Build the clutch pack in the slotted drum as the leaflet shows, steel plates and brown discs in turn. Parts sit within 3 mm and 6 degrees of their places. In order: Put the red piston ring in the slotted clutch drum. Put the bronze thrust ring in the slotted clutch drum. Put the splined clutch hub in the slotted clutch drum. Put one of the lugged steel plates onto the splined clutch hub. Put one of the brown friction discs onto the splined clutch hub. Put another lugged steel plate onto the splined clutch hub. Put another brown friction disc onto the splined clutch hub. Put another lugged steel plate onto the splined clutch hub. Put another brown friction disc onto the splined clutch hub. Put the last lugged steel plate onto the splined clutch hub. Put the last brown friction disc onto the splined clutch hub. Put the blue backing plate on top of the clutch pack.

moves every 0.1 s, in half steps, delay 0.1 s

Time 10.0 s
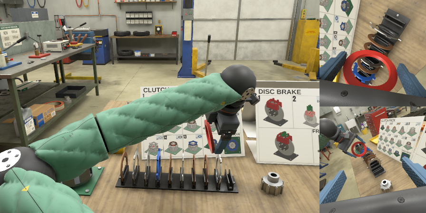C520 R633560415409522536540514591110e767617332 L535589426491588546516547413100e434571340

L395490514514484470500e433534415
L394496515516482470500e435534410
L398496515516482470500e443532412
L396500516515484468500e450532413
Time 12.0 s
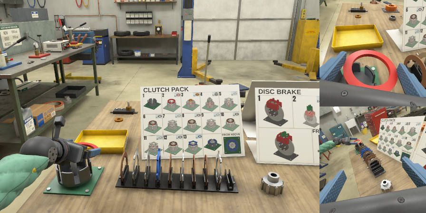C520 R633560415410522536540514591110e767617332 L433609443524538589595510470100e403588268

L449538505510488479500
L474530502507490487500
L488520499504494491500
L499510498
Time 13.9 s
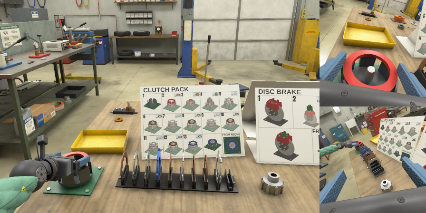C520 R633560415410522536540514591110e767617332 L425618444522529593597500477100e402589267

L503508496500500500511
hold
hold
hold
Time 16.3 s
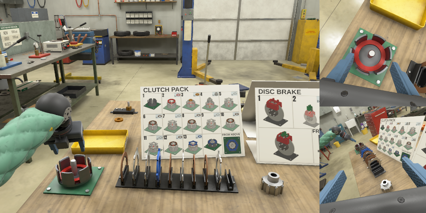C520 R633560415410522536540514591110e767617332 L426606436491586550598500519072e406586287

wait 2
L504494498
hold
B503505496
B509514488
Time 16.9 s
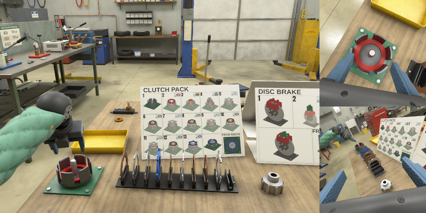C520 R633560415410522536540514591110e766617332 L426606436491587549598500519072e406586288

B517525479
B523534472
B529543465
B533548459
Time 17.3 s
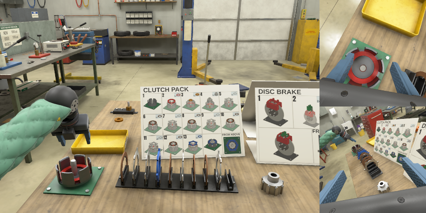C520 R633560420412522542546514588110e760617328 L429606454494586550599500512072e397586312

B537553455
B539555453
B540556453
B538554455
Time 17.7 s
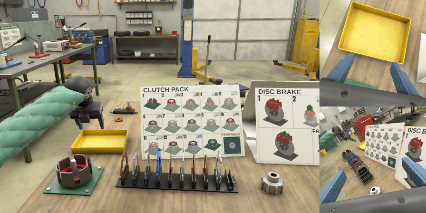C520 R634560429418522553557514581110e748617321 L436606489501587550600500499072e386586353

B534550458
B530543463
B525536470
B518527478
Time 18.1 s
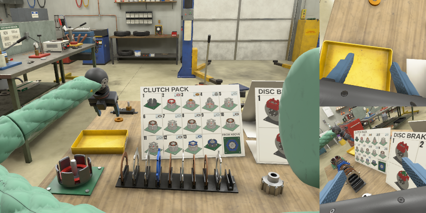C520 R636560437425522562566514574110e738617317 L446606519506587550599500488072e381585387

B511516487
hold
hold
hold
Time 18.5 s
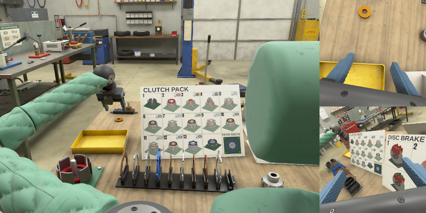C520 R637560440427522564568514572110e736617316 L449606528508587550599500485072e380585395

hold
hold
hold
hold
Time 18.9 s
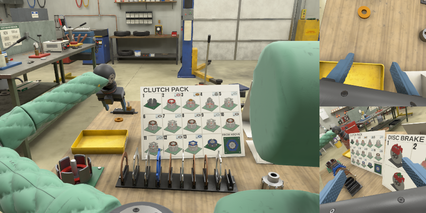C520 R637560440427522564568514572110e735617317 L449606528508587549599500485072e381586395

hold
L498498514500502500500
L493504535500506500500
R500498500 L488512562500508500500
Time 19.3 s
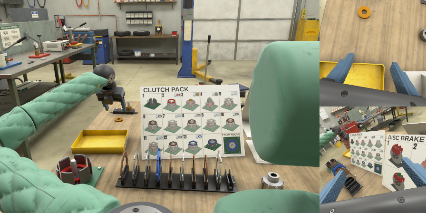C520 R637560439427522564568514572110e736617317 L449606530508587549599500484072e382586397

L482516581500510500500
L479522593500514500500
L476526599501514502500
L477532597503514501500
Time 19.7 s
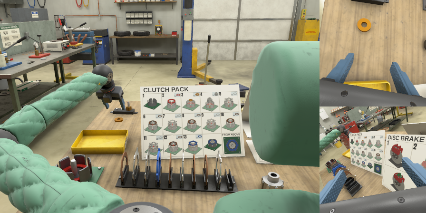C520 R637560440427522564568514572110e736617317 L445611547513587548597499475072e391588408

L481534592503514501500
L484538575503512501500
L489538555503508501500
L491534531503504501500e534510532
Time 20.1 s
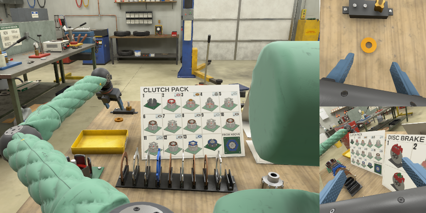C520 R637560440427522564568514572110e736617317 L441619565517587547594500466072e401591418

L496522511501502502500
L498508501
hold
hold
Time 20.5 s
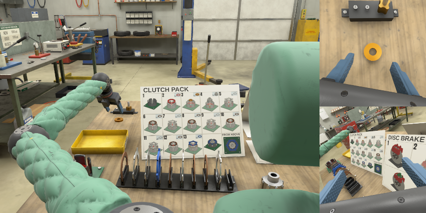C520 R637560440427522564568514572110e736617317 L440624568517587547594500465072e402591419

hold
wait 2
L497496499
hold
hold
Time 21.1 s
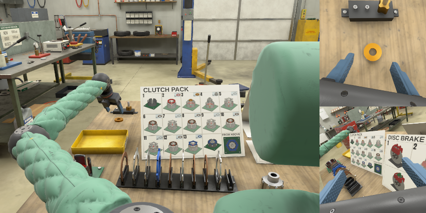C520 R637560440427522564568514572110e736617317 L440625569517587547594501465072e402591420

hold
L506506504
L510518511
L513532518
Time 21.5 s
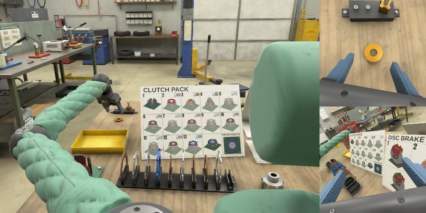C520 R637560440427522564568514572110e736617317 L441627570517587547594500465072e404592421

L513536522501500497500
L511536521
L509532518
L508526512
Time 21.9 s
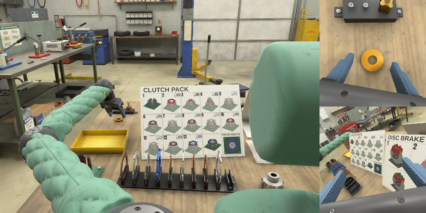C520 R637560440427522564568514572110e736617317 L443635575518586547594499465072e408595424

L504516509
L504506503
hold
hold
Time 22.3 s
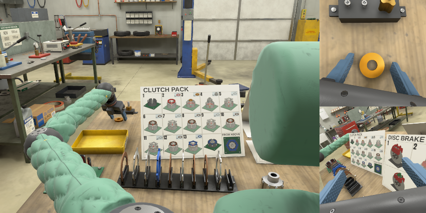C520 R637560440427522564568514572110e736617317 L443638576518586547594499465072e410596425

L501494497500500500460
L501494497500500500460
L502496499501500502460
L501496497501500502460
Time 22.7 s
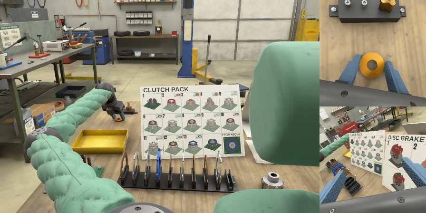C520 R637560440427522564568514572110e736617317 L443638576518586547594500465047e410596425

L501496497500500500490
L501496497500500500490
L501496497500500500490
hold
hold
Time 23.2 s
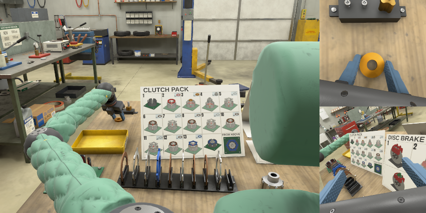C520 R637560440427522564568514572110e736617317 L443638576518586547594499465047e410596425

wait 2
L503478492
L503460483500498500500
L506438459500494500500
L509428433500492500500
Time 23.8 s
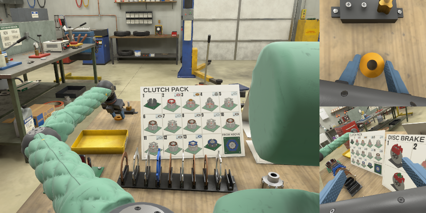C520 R637560440427522564568514572110e736617317 L444632573517587547594499467047e406594423

L509426411500490500500
L510434403500490500500
L512442400500488500500
L513446397500488500500
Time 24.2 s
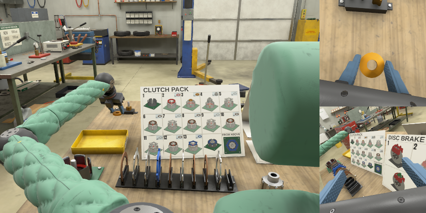C520 R637560440427522564568514572110e736617317 L446619554513586549597500474047e393590410

L513450397499490498500e454480449
L512452398497490499500
L511458410497490499500
L511464423498492501500
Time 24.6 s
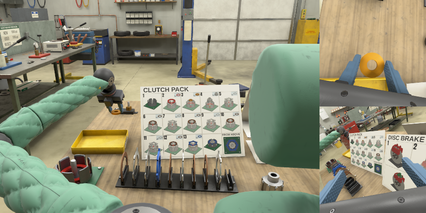C520 R637560440427522564568514572110e736617317 L448610534509586550598500482047e383587398

L508474445500494500500
L505482466
L504490482
hold
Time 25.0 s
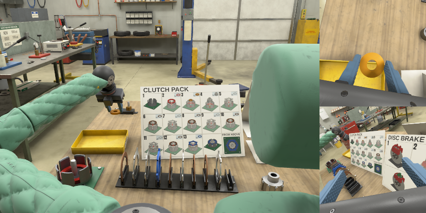C520 R637560440427522564568514572110e736617317 L449607526508586550599500485047e380586393

hold
hold
B499498502
B494491507
B488480516
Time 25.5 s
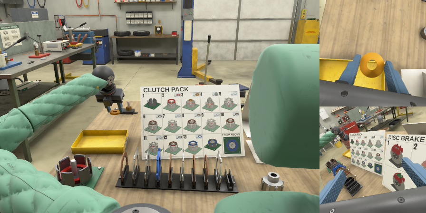C520 R636560440426523564567514573110e736617317 L448608524508587549599500485047e380586390

L503488492 B482469524
B477460531
B473452537
B469445543
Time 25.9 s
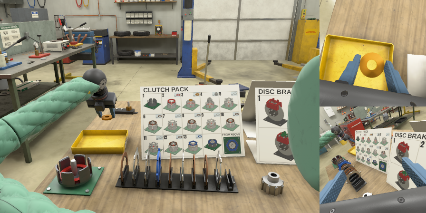C520 R635560433421522557561514578110e745617320 L440606501503586550600500494047e383586363

B467441546
B466440546
B466441546
B468444544
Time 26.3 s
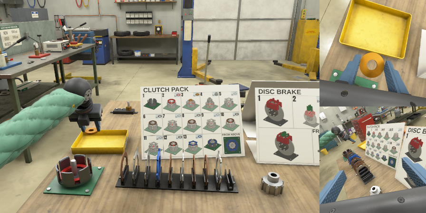C520 R635560424414522547550514586110e758617326 L432607466497586550600500507047e394586321

B472450539
B476459532
B480467526
B487478518
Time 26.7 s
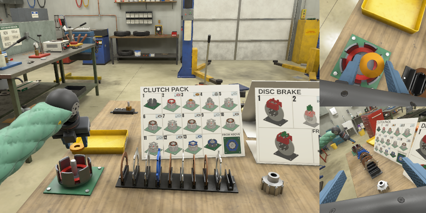C520 R635560417410522538541514590110e766617332 L429607439492586550599500516047e405586292

B494489509
hold
hold
hold
